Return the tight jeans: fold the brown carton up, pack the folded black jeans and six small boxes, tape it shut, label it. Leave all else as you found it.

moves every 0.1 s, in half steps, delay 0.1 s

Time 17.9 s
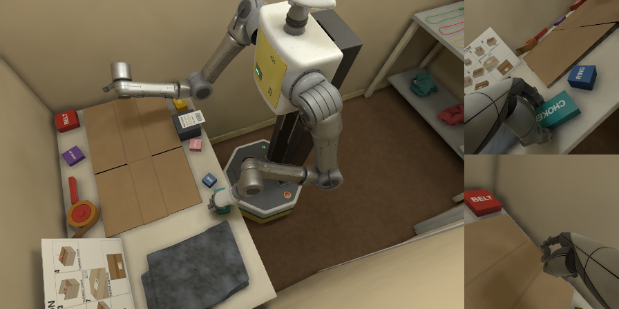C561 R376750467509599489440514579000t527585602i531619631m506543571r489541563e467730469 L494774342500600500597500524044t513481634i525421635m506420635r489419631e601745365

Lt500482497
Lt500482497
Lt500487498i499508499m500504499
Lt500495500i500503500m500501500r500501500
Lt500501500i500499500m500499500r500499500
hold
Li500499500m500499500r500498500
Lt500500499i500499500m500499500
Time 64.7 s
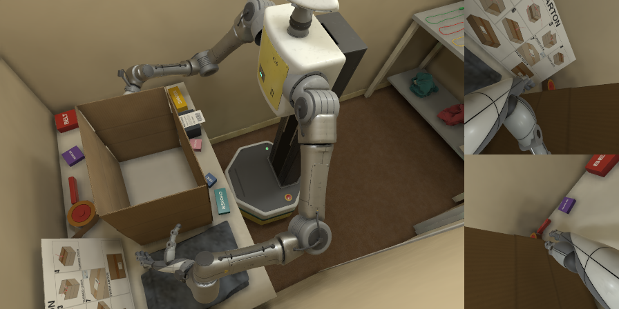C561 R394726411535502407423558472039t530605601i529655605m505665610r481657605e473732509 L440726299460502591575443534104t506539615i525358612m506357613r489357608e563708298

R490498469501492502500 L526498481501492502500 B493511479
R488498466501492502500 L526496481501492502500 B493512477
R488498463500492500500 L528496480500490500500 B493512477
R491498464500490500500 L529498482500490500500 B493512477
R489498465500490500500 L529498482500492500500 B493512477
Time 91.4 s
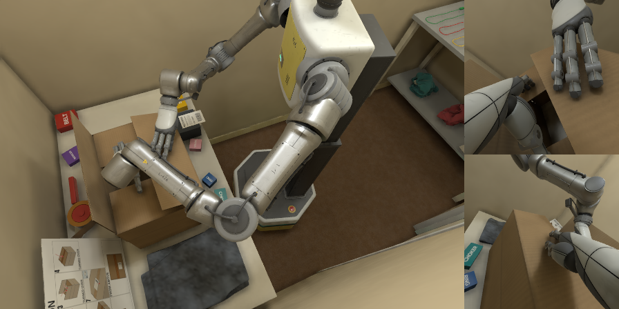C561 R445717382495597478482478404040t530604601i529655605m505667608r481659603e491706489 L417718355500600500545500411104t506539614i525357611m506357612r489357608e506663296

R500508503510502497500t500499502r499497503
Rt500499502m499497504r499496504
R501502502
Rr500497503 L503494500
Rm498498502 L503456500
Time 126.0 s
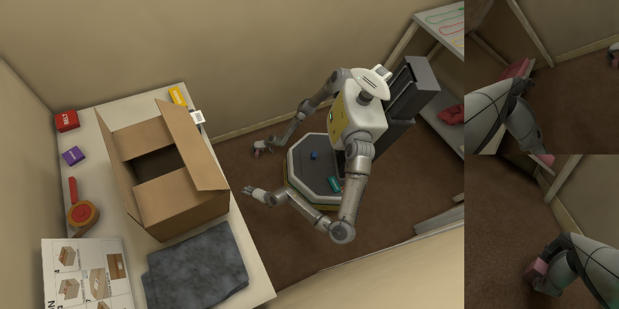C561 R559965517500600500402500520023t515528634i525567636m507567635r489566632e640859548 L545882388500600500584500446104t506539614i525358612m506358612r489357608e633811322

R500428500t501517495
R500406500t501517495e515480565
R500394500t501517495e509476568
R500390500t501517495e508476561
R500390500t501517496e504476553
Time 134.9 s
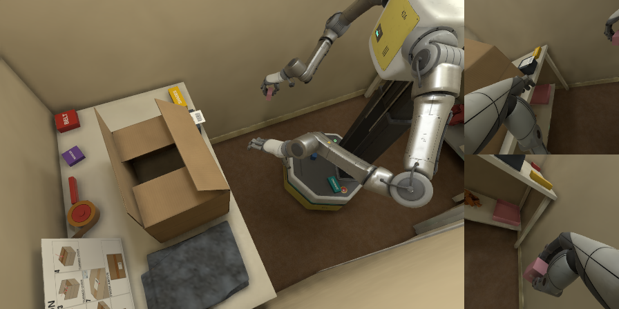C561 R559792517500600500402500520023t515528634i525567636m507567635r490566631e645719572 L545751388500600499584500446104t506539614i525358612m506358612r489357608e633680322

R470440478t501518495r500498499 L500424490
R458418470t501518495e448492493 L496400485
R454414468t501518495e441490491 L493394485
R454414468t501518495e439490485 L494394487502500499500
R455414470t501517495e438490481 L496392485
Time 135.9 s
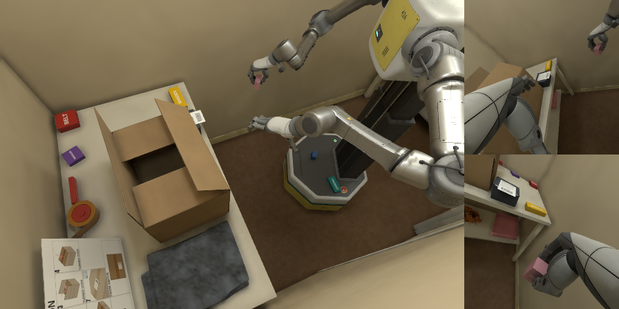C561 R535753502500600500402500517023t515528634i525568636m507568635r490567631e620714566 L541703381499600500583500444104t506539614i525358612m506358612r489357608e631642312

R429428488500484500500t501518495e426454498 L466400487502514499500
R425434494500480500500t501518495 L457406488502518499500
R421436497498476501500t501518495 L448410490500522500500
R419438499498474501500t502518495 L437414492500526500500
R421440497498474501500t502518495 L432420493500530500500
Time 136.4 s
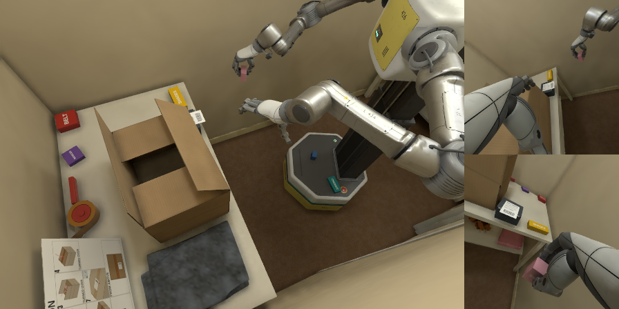C561 R515736499501600500400501499023t515529634i525568636m507568635r490567631e601702565 L529678377499600500573500431104t506539614i525358612m506358612r489357608e624630314

R443456500498480501500t502518495 L430424493500532500500
R478480502t502518495 L430426493500532500500
Rt502517495 L452446498500524500500
Rt502518495 L484474503
Rt502517495
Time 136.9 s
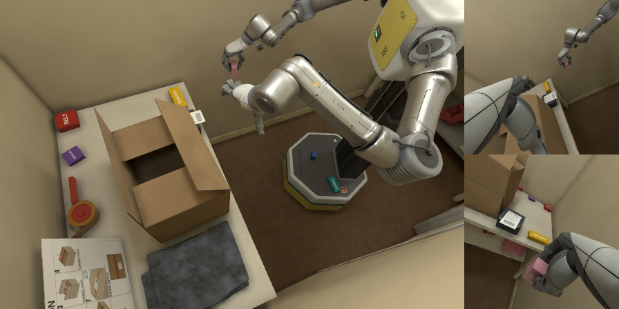C561 R505729499501600500401501488022t515529634i525568636m507568635r490567631e593694565 L512661375500600501553501415104t506539614i525358612m506358612r489357608e603634322

Rt502517495
Rt502517495
Rt502518496 L500500503
R500500503t502518496
R499500506t502517496 L501500504
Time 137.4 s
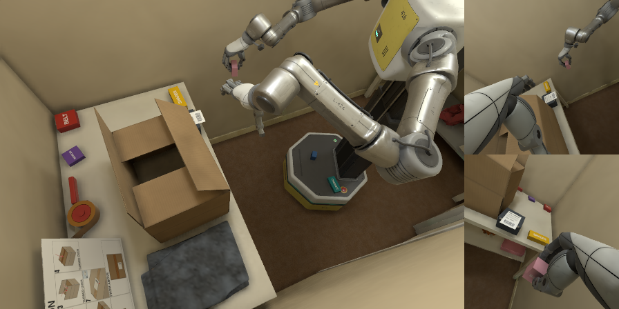C561 R505729499500600500401500488023t515529634i525568636m507568635r490567631e593694565 L513661375500600501553501415104t506539614i525358612m506358612r489357608e603634323

Rt502518495
Rt502518495 L503498503
Rt502518495
Rt502518495
Rt502518495r500498499
Rt502518495 B504501501
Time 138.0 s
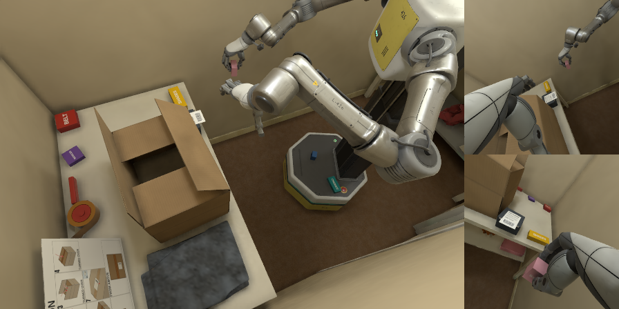C561 R505729499500600500401500488022t515529634i525568636m507568635r490567631e593694565 L512662375500600501553501415104t506539614i525358612m506358612r489357608e602634323

B511504502
B518506502
B524508503
R497502500 B530510504
B535513505
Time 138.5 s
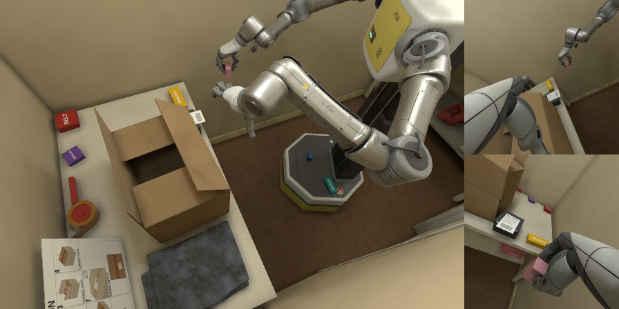C561 R496729496500600500401500487022t515529634i525568636m507568635r490567631e585694562 L504662372500600501554501416104t506539614i525358612m506358612r489357608e596635321

B540514506
B544516506
B548517507
B550518507
B552518507
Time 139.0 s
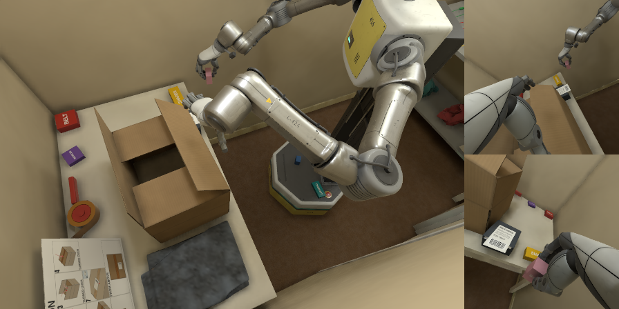C561 R472729484500600500401500485022t515529634i525568636m507568635r490567631e561694553 L483661360500600501556501417104t506539614i525358612m506358612r489357608e577634312

B553518507
B553518508
B552518508
B549518507
B547517506
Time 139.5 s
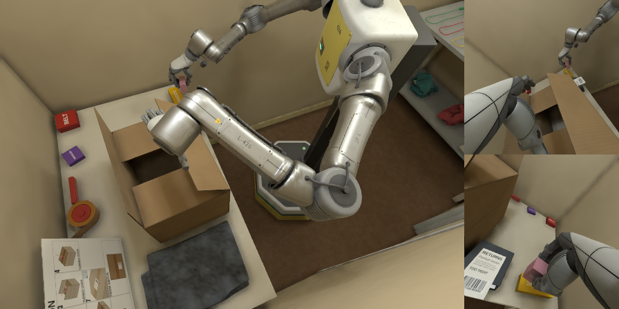C561 R443729470501600500402500482022t515529634i525568636m507568635r490567631e530694542 L457662347500600501558501419104t506539614i525358612m506358612r489357608e553634301

B543515506
B538513506
B533512505
B528510504
B522508503
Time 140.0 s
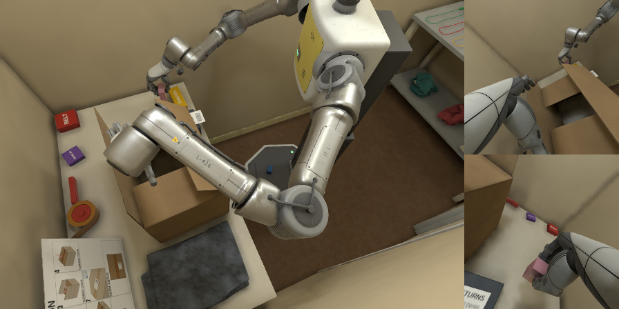C561 R422729459501600500402501480022t515529634i525568636m507568635r490567631e506694532 L439662336500600501560501420104t506539614i525358612m506358612r489357608e535634291

B516505502
B509503501
hold
hold
hold
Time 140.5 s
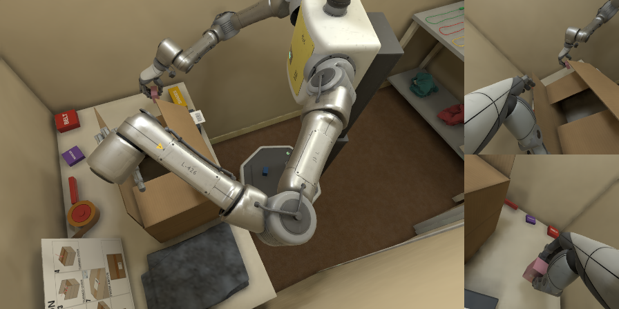C561 R416729456501600500402501479022t515529634i525568636m507568635r490567631e498694529 L434662333500600501560501420104t506539614i525358612m506358612r489357608e529634288

Rt503518495i498489497r499499500
hold
hold
hold
Rt503517495i499488496r500497499
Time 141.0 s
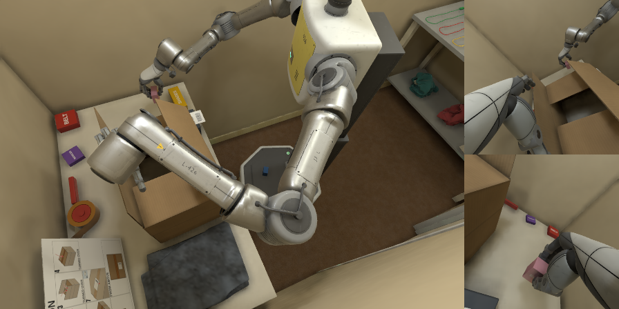C561 R416729456501600500402501479022t515529634i525568636m507568636r489568631e498694528 L434662333500600501560501420104t506539614i525358612m506358612r489357608e528634288

hold
hold
Re504512486
Re518540462
R503498500e529558440
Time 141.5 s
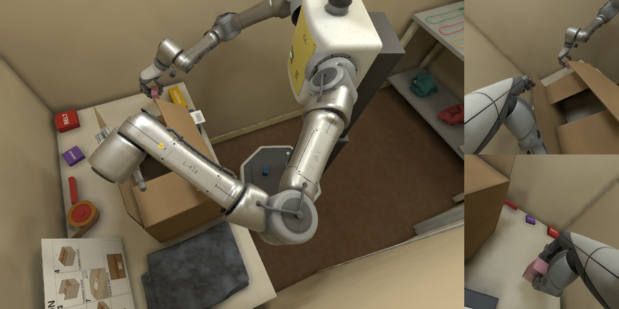C561 R416729456500600500402500479022t515529634i525568636m507568636r489567631e499695528 L434661333500600501560501420104t506539614i525358612m506358612r489357608e528634288

Re533562429
Re532556422
Re531550418
Re529542412
R503500503e521528431
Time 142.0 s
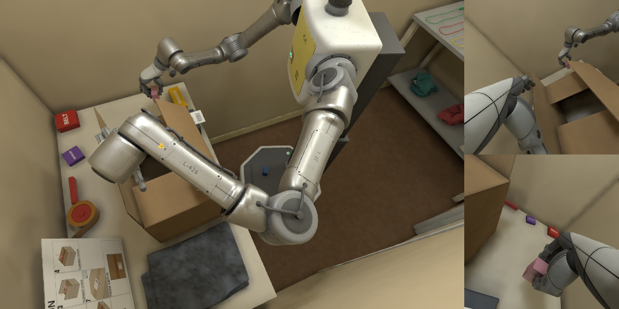C561 R416729456501600499402500479022t515529634i525568636m507568636r489567631e508710510 L434662333500600501560501420104t506539614i525358612m506358612r489357608e528634288

Re509510464
hold
hold
hold
R475528517e487488519 L463506499500506500500
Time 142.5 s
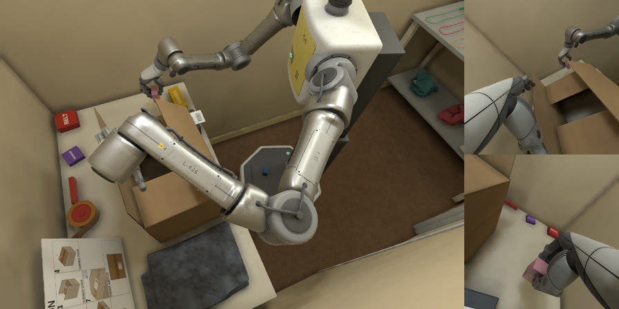C561 R416729456500600500402500479022t515529634i525568636m507568636r489567631e511714501 L434661333500600501560501420104t506539614i525358612m506358612r489357608e528634288

R450558533e482482525 L422512496500512500500
R436574545 L402518500497514500500
R437574546 L402518500497514500500
R443570544500500503500 L407514496498514501500
R452570539 L418510497497512503500
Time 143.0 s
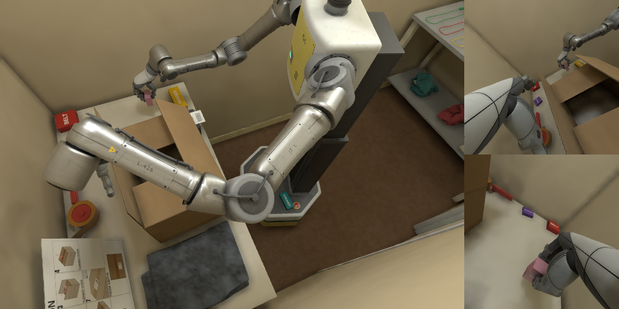C561 R402745464502600500402501479022t515529634i525568636m507568636r489567631e507710505 L412666331501600501551500414104t506539614i525358612m506358612r489357608e509638300

R467576526 L452506501497508503500
R484576515
R498566507e492496491
R503554503e493496495
R503542503
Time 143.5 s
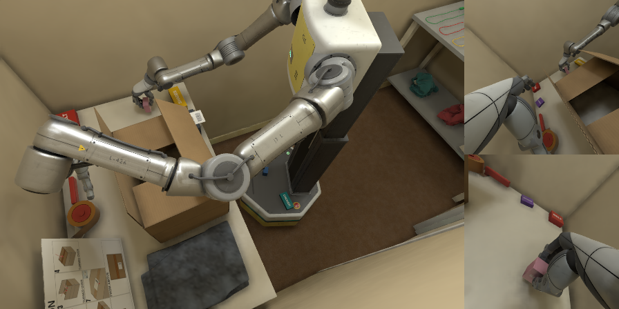C561 R396764469501600500402501479022t515529634i525568636m507568636r489567631e504708503 L403667331500600500547500412104t506539614i525358612m506358612r489357608e497636312

R503530503
R501516502
hold
hold
hold
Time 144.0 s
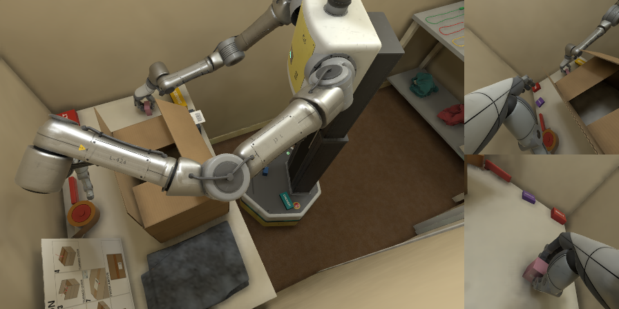C561 R396770469500600500402500479022t515529634i525568636m507568636r489567631e504708502 L403667331500600500547500412104t506539614i525358612m506358612r489357608e497636312

hold
L503498503
R504496502
Rt502518495i498489496r501498500
hold
hold
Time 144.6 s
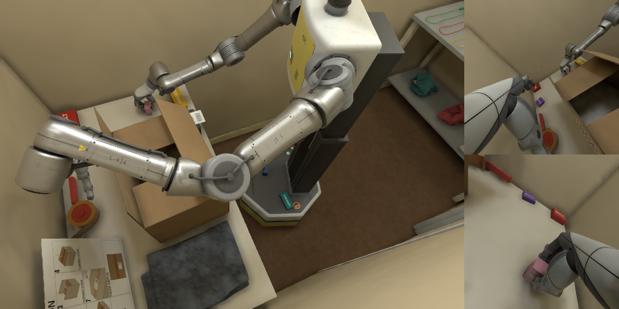C561 R396770469500600500402500479022t515529634i525568636m507568636r489567631e504708502 L403667331500600500547500412104t506539614i525358612m506358612r489357608e497637312

Rt501509498i500494498m500498499r500499499
Rt500499500i501500500m500499500r499500500
Rm500501500r499501500
Ri500501500
Rt500500499m500502500r500502500
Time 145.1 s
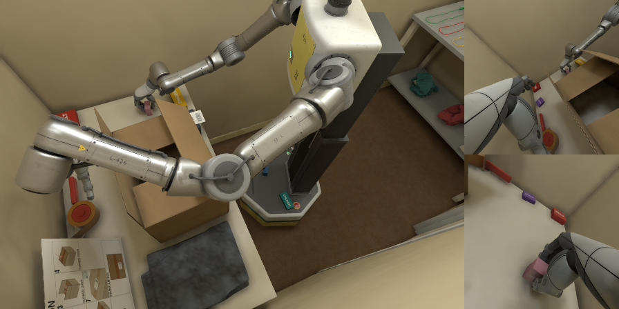C561 R396770469500600500402500479025t515526634i525568636m507568636r489568632e504708502 L403667331500600500547500412104t506539614i525358612m506358612r489357608e497636312

Ri499502500
Rt499496500i499505500m500505500r500505500
Rt499493501i500510500m500509500r500510500
Rt498491501i500512500m500512500r500512500
Rt498490500i500512500m500512500r500512500
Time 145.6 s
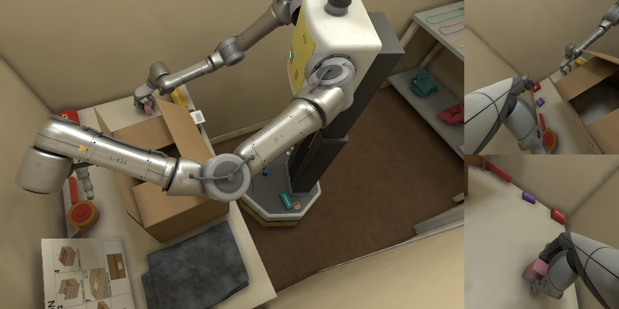C561 R396770469500600500402500479035t514523634i525574636m507574636r489574632e504708502 L403667331500600500547500412104t506539614i525358612m506358612r489357608e497636312

Rt499494500r500508500
Rt500498500
hold
hold
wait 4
R503478500
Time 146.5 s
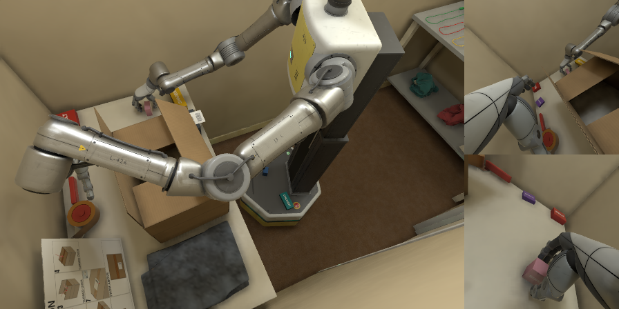C561 R396770469500600500402500479054t513515634i525586636m507586636r488586632e504708502 L403667331500600500547500412104t506539614i525358612m506358612r489357608e497636312

R503446500
R507422502500498500500
R515416503498496501500
R536418499498488504500
R564422497495478507500
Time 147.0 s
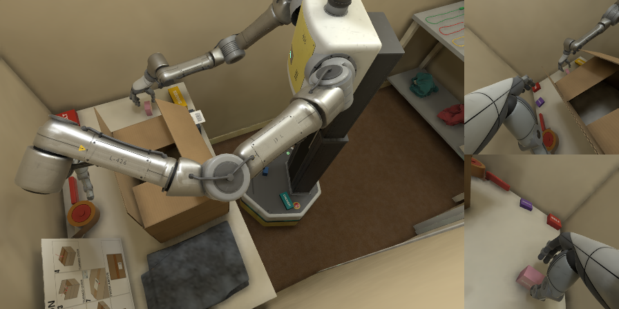C561 R397756469499600500402499478054t513515634i525586636m507586636r489586632e505708506 L403667331500600500547500412104t506539614i525358612m506358612r489357608e497636312

R584426496493472511500
R593430497493468511500
R597434496492468509500
R597434496492468509500
R596434494492466509500
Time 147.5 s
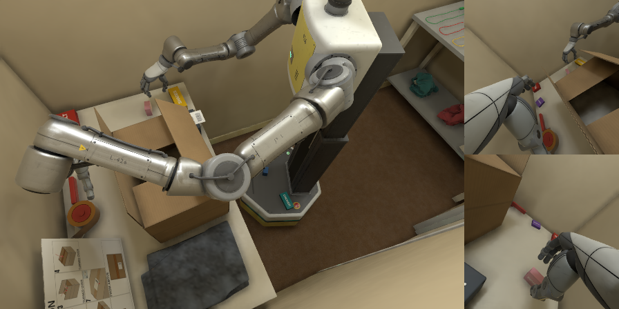C561 R418737467490599494411488456054t513515634i525586636m507586636r489586632e519714522 L403667331500600500547500412104t506539614i525358612m506358612r489357608e497636312

R596434494492466509500
R594434496492466509500
R594434496492468509500
R577450497494474508500
R540476498
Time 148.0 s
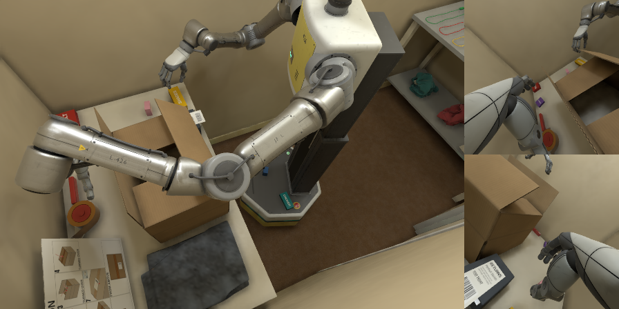C561 R442719465482597484430476433054t513515634i525586636m507586636r489586632e531714538 L403667331500600500547500412104t506539614i525358612m506358612r489357608e497636312

hold
hold
hold
hold
hold
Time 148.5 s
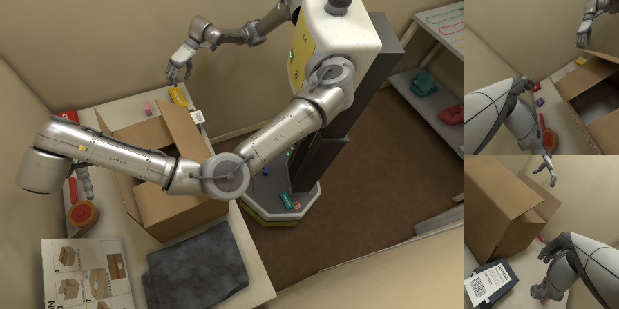C561 R447716464482597481434474430054t513515634i525586636m507586636r489586632e533713541 L403668331500600500547500412104t506539614i525358612m506358612r489357608e497636312

Rt501509501i501510499m500505501r500501500
Rt506533499i502534494m499519502r499513500
Rt511560489i503553482m499555493r497536496
Rt515577468i503551475m498562483r494557483
Rt512558468m498549478r494550479
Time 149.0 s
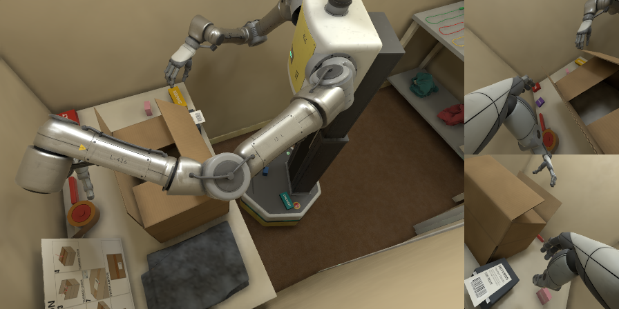C561 R447716464482597481434474430053t518546634i527620630m506610638r487602632e533713541 L403667331500600500547500412104t506539614i525358612m506358612r489357608e497636312

Rt507529479i501513489m499522485r496527483
Rt502508492i500507492m500511490r498511491
Rt501504495i500505494m500508493r499507492
R506496495498498501500m500506494
R525488464493488503500r500503496
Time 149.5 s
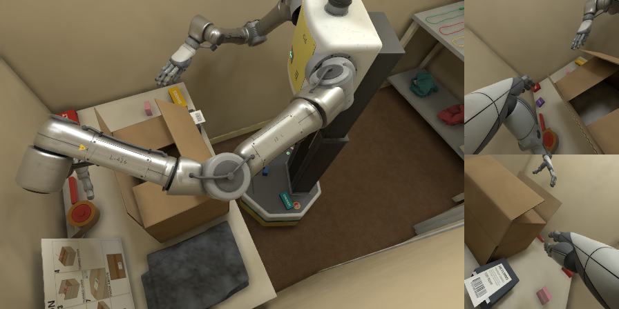C561 R447716464482597481434474429040t530602604i529653606m505663613r481655608e533713541 L403667331500600500547500412104t506539614i525358612m506358612r489357608e497636312

R547480431485480507500m500502497r500503496
R557476412481476508500m500503496r500503496
R559474408481474508500m500503496
R559474408479474509500
R558474409479474509500
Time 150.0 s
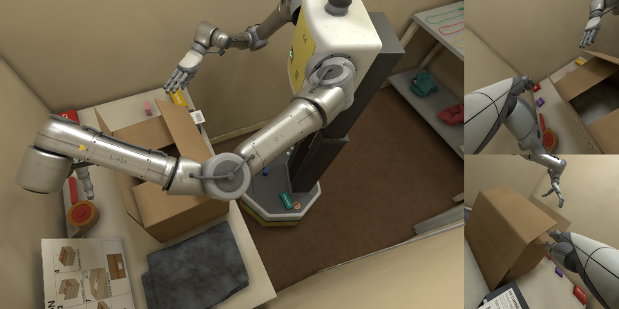C561 R458711446481592467449462423038t530604601i529655605m505664613r482654609e535716536 L403667331500600500547500412104t506539614i525358612m506358612r489357608e497636312

R557476412479474509500
R556476411479474509500m500503496r499503496e497518456
R554482405481474508500e496518447
R546490401484476508500e489516442
R533500398485480507500m500503496
